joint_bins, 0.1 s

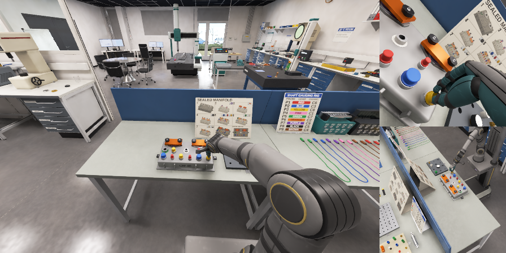R joints 36 11 52 115 -39 26 41, 504 83 104, 1 0 -100, 100 1 1, 0, tips 11 30 105, 19 44 105, 5 37 102. Torso joints 511. Base. Camera 22 163 639, 81 4 -59, 5 -100 0

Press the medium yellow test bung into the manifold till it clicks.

124 129 125 129 123 127 133 1 128 129 128 128 127 128 128 128 128 128 128 128 128
